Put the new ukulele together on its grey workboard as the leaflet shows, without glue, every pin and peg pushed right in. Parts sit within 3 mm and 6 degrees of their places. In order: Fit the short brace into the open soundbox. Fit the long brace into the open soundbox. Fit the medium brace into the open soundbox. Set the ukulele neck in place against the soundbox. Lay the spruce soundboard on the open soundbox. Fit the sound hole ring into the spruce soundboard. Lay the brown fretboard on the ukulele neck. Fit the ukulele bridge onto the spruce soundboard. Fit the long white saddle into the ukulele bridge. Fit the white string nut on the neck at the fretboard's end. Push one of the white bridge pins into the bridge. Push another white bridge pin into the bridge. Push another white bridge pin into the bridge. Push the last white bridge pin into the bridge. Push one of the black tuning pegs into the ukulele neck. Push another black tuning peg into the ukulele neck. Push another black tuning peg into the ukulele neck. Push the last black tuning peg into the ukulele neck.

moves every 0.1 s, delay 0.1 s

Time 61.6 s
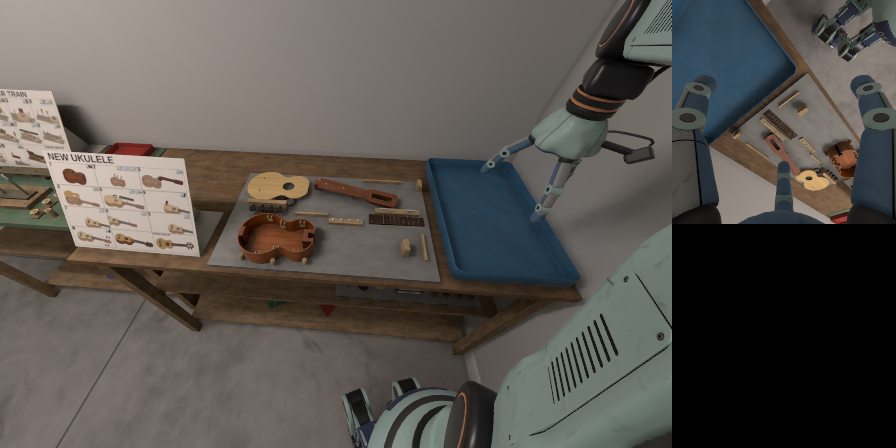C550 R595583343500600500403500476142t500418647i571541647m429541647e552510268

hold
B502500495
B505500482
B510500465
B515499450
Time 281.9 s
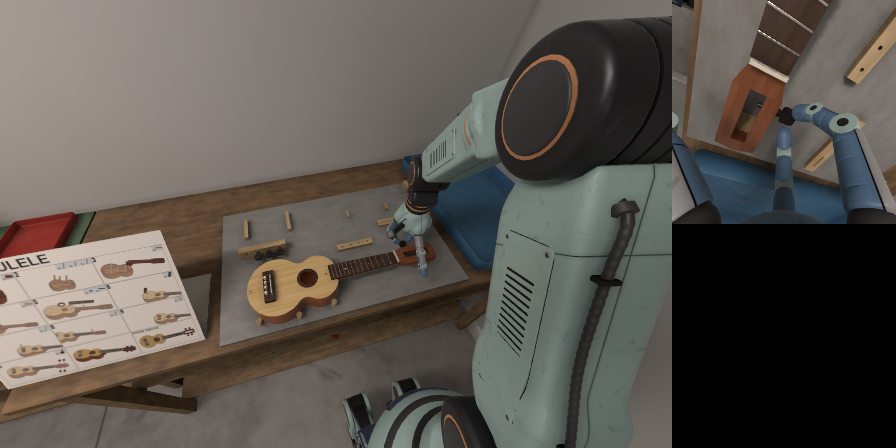C550 R550647356501600500479500598088t500383622i517509647m484510647e547521294

R472488499500477499500
R458494498500465497500
R447500498499456497500t500499499m500500499
R441503498498453497500
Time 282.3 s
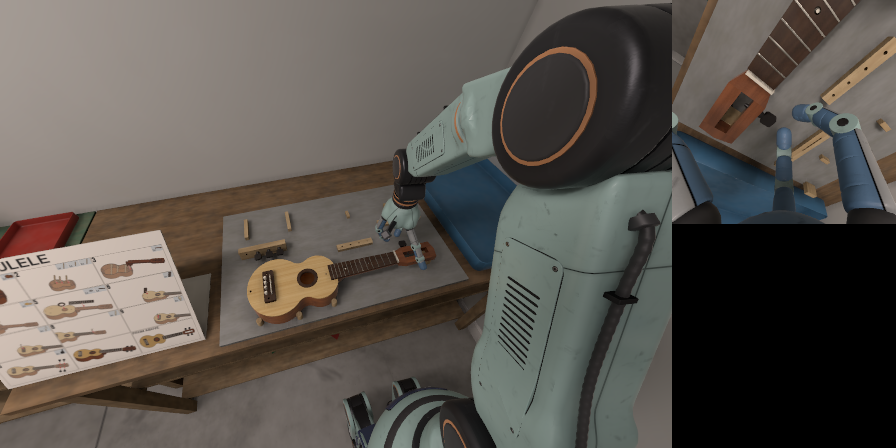C550 R536643355504600501441501581088t500383622i517509647m484510647e541520292

R440503498498452497500
R441504498498452497500t500501501
R441504498497451497500t500501501
R442503498496452497500
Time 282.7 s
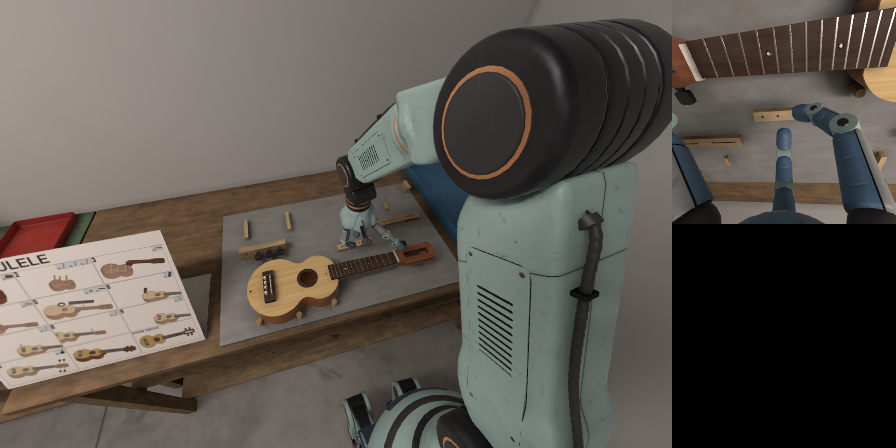C550 R510644355508600502402508519088t500382622i517509647m484510646e530524295

R442503498496453497500t500499499
R440503498496452496500
R441503498495452496500
R441504497494452497500t500501500
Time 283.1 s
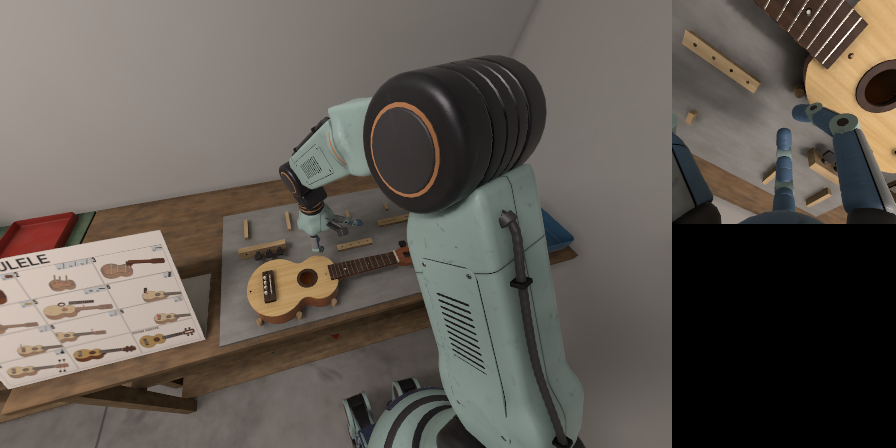C550 R484646354513599503416513448088t500382621i517509647m484510646e516531298

R441504498494452497500t500501501
R441503498494452496500t500499499
R442503498493453496500t500497497
R447504498493457497500
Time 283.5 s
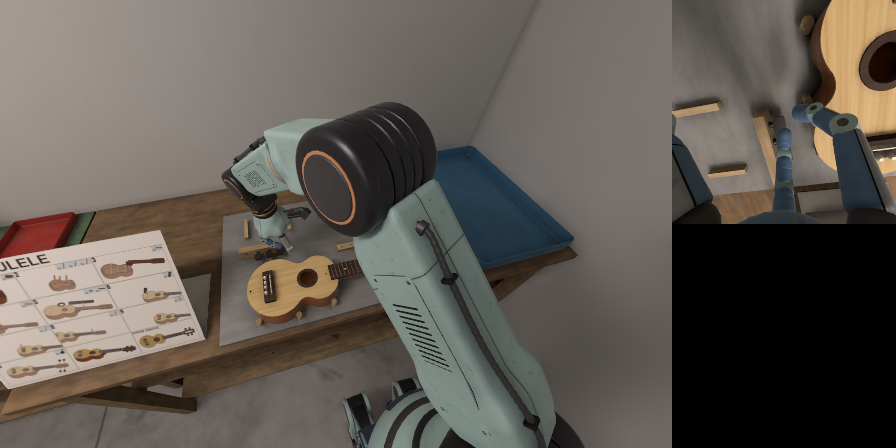C550 R458647353517598503473508404088t500382622i517509647m484510646e501543300

R455505498494463497500
R472508499496476498500
R486510499498488500500t500499499
R495507500
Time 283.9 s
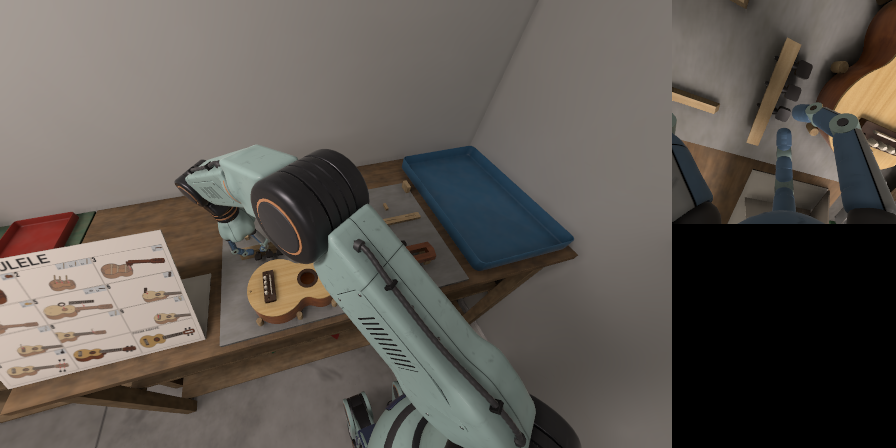C550 R442650353520598504520500402088t500382622i517509647m484510646e492553301

R499502500500499500500
R500500500500500500500t500501501
hold
R501501501
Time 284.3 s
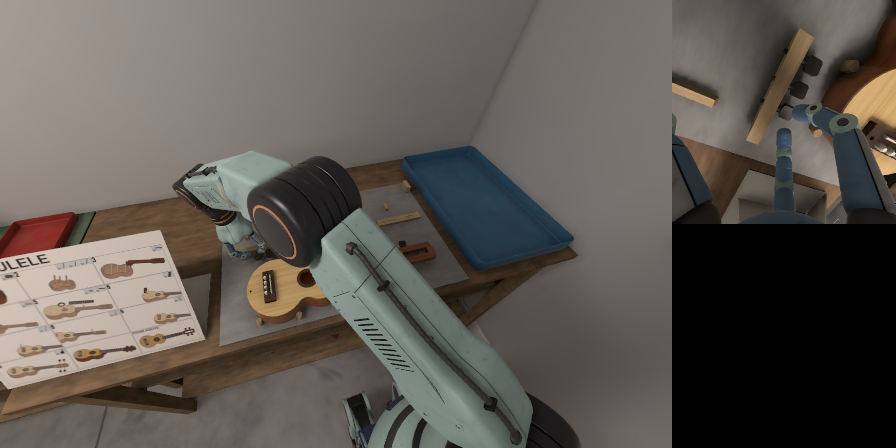C550 R441651352520598504522499402088t500382621i517509647m484510646e491554301

R501506501t500499499
R500511500
R500512500
R500509500t500501501
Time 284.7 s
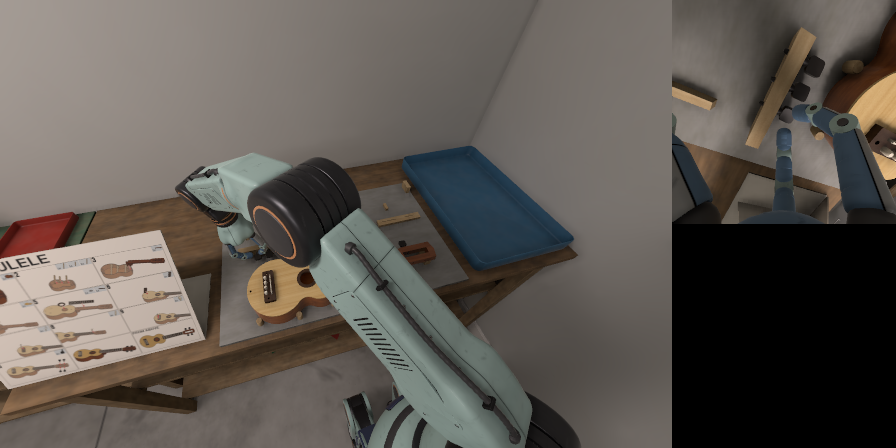C550 R441655352520598504522499402089t500382621i517509647m484510646e491555301

R501505500
hold
Rt500499499
hold
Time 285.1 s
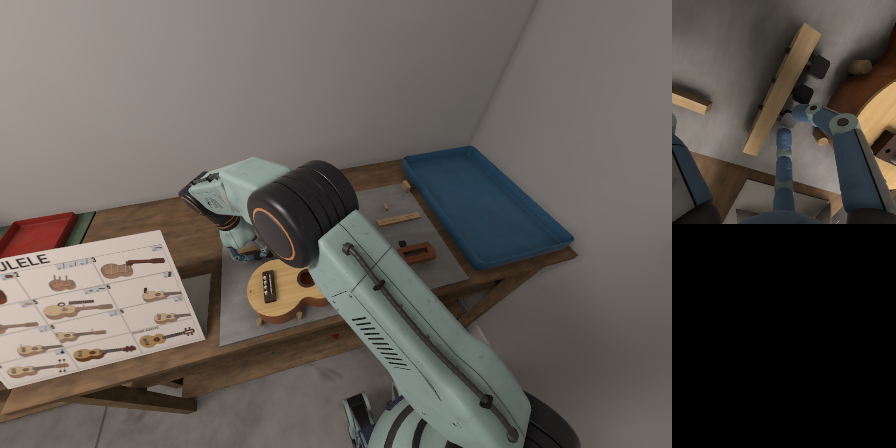C550 R441656353520598504521499402088t500382621i517509647m484510646e490556301

Rt500506506i495497501m505497501
Rt500501501i494497500
Rt500499499i493496499m506496500
Ri491495497m508495498
Ri490496496m509495496
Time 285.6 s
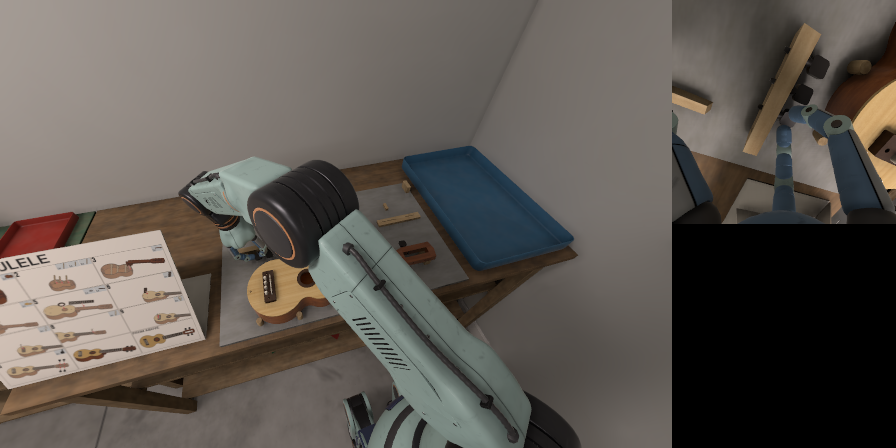C550 R441656353519598504521499402082t500383623i513507648m486508648e490556301

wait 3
Rm509497496
hold
hold
R499500501
R499499501
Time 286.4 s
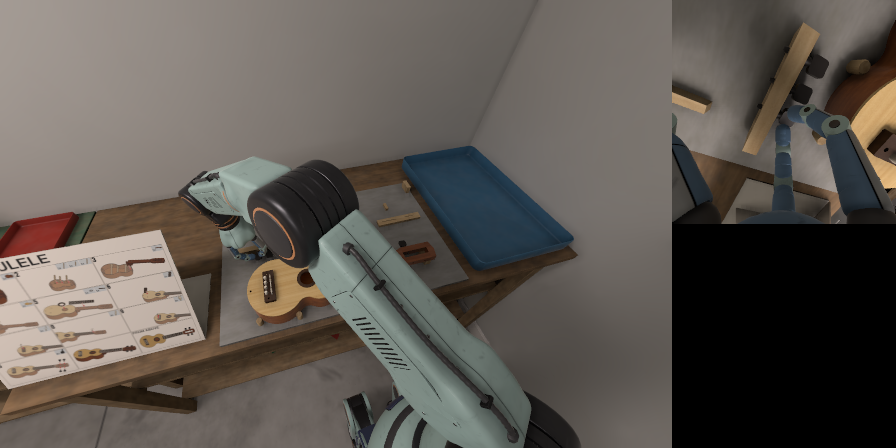C550 R441656352520598504521499402082t500382622i513506648m487506648e490556302

R500499501
R500499500
R501500496499500500500
R502500493498500500500
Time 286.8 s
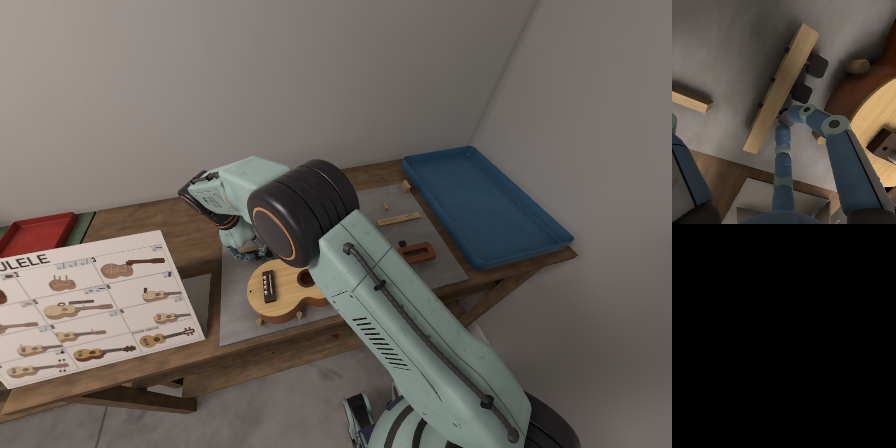C550 R441656352520598504521499402082t500382622i513505648m486506648e491555301

R502501491497500499500
R502501489497500499500
R502501490497500499500
R502500491
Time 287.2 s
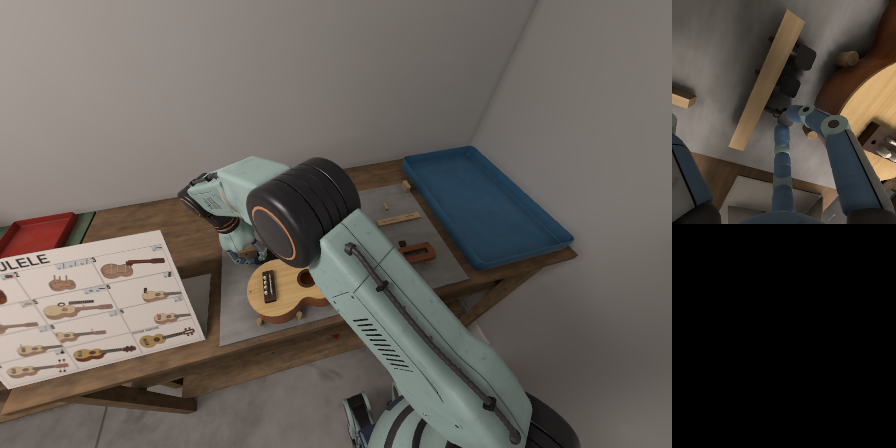C550 R442656347521598499521495402081t500382622i512504648m486505648e491554300

R501500495498500500500
R500498499499500500500
R500492500
R501483500
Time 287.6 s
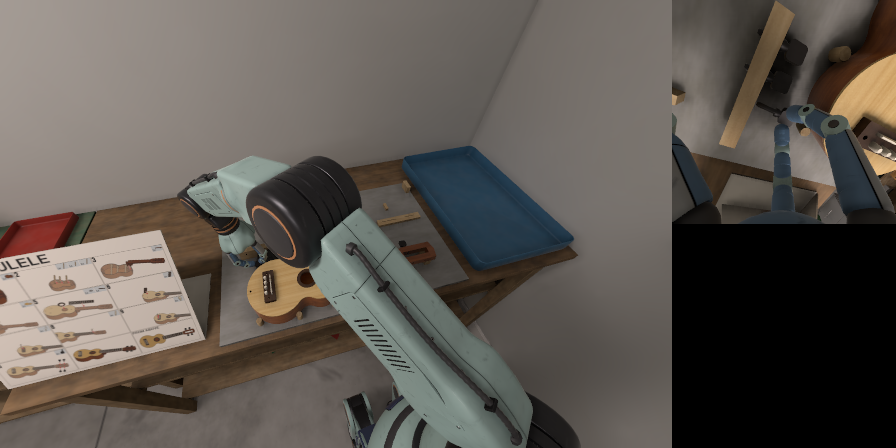C550 R443655346521598498521493403081t500382622i512504648m486505648e491553300

R504474500500502500500
R510470501501507500500
R528476505504521501500
R547487509506536501500
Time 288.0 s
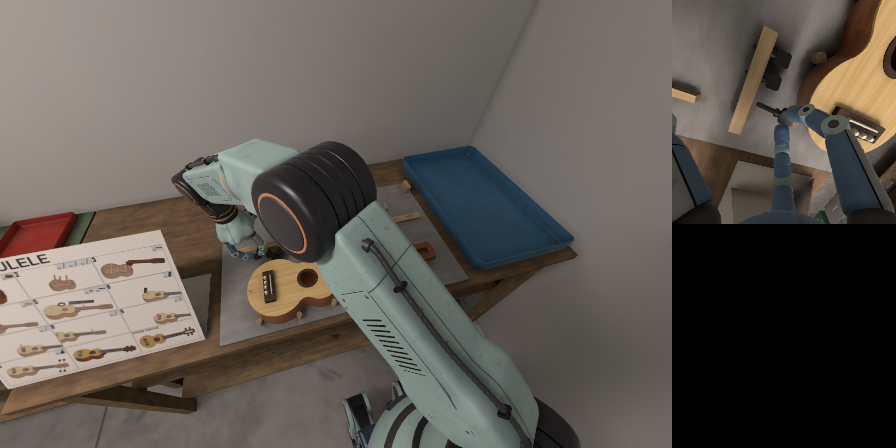C550 R449643347520598498506496400081t500382622i512504648m486505648e498544298

R556494511506543501500
R559498511506545501500
R559500510506545500500
R559500510506545500500
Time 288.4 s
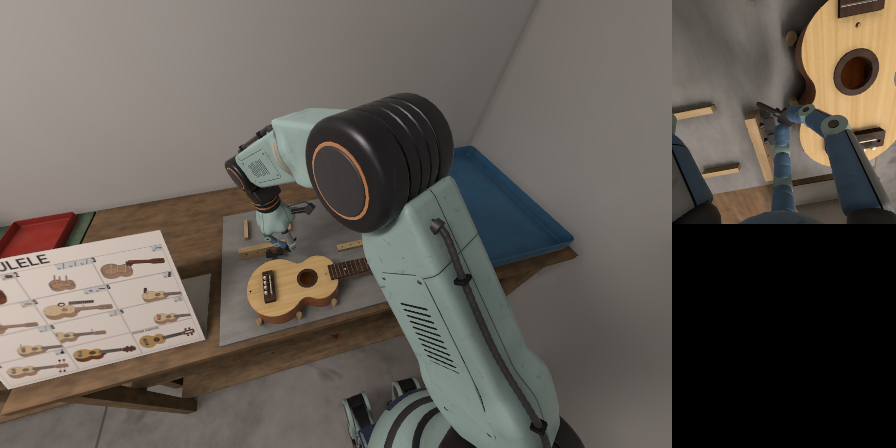C550 R474642351516599495442505418081t500382622i512504648m486505648e513533298

R559500511506545500500
R559500511505545499500
R558500510504545499500
R559500510504545499500
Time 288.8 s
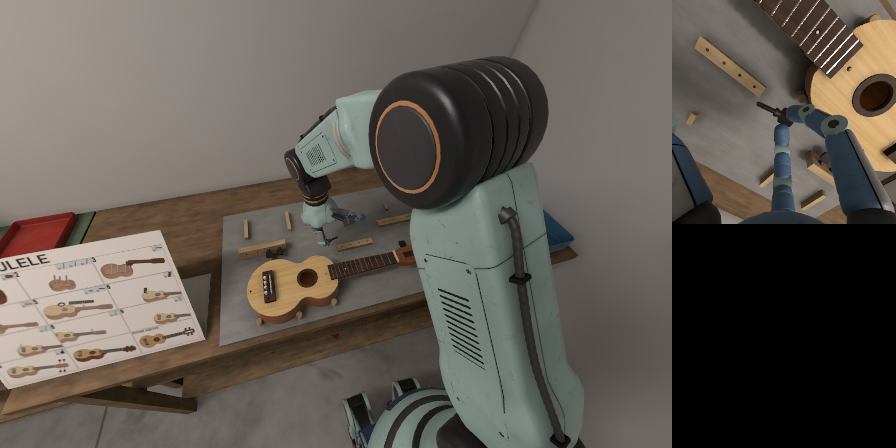C550 R500642356512599494403510476081t500382622i512504648m486505648e526527298

R559500511504545499500
R559500511503545499500
R559500510502545499500
R558500511502545498500
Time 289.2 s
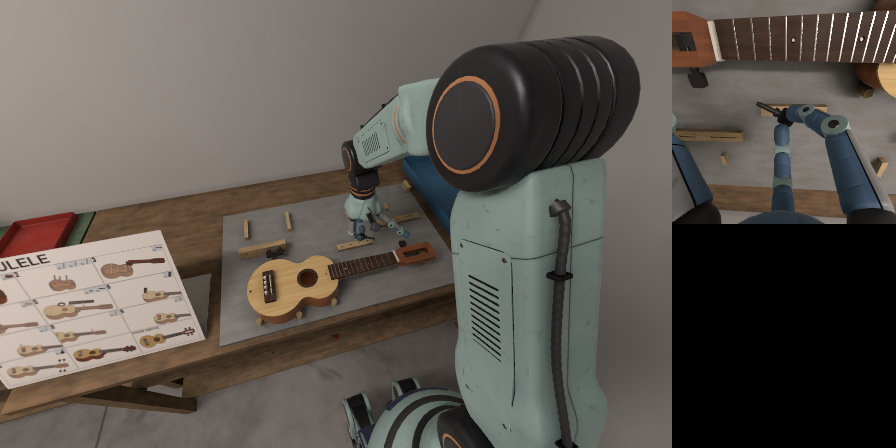C550 R523642360508599492407510536081t500382622i512504648m486505648e535525298

R558500511502545498500
R558501510502544498500
R551504509501539498500
R542509508500533498500
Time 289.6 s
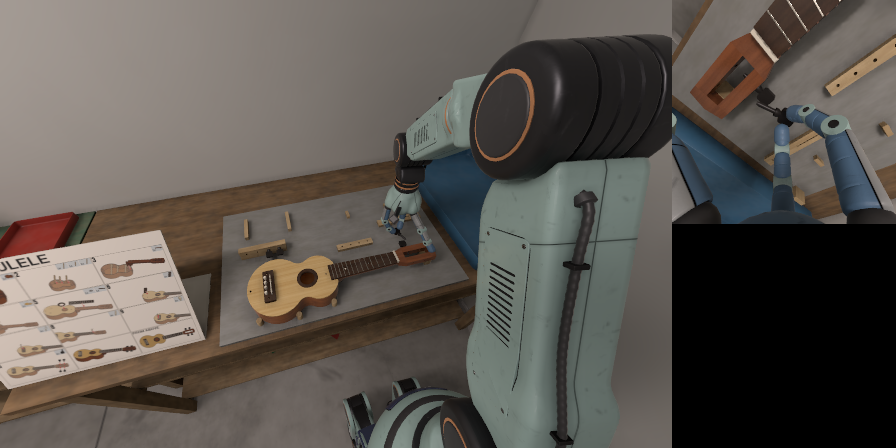C550 R551643365503599490457510590081t500382622i512504648m486505648e547526302

R525513505500520498500
R511514502501508499500
R502509500501502499500
R500503500
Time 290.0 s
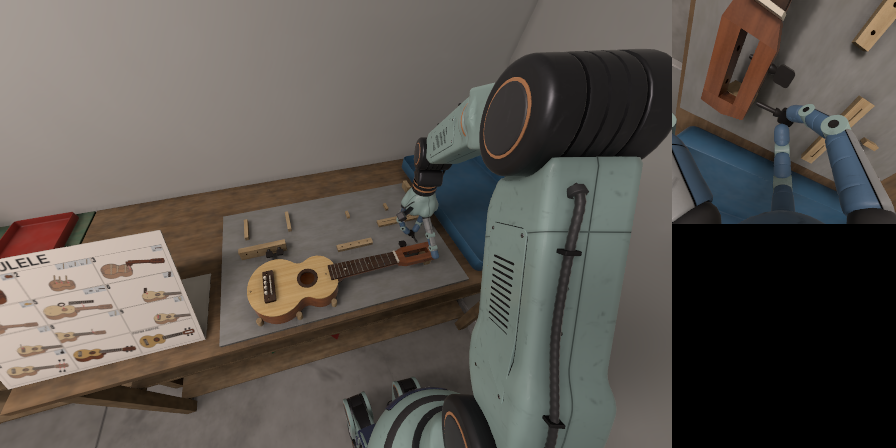C550 R558648366503599490476510596081t500382622i512504648m486505648e550529305

hold
hold
R500501499502500500500
R500501497505500501500
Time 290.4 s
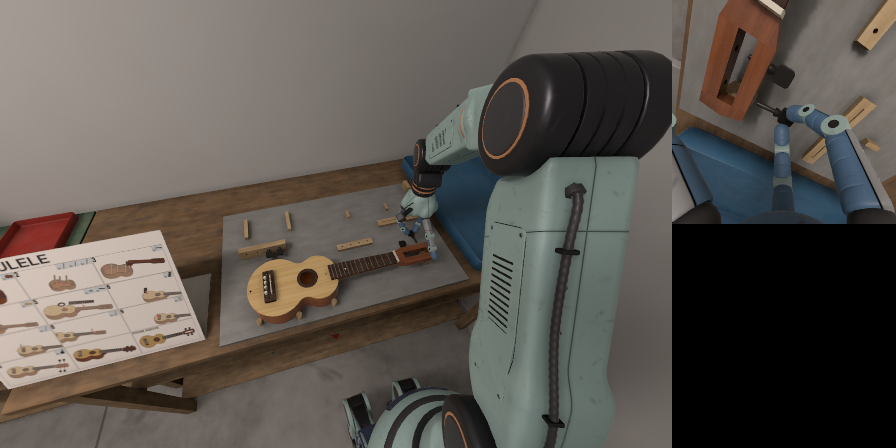C550 R558648366503600491476509597081t500382622i512504648m486505648e550528305

R501501496506501501500
R501501497505501500500
hold
R499500499
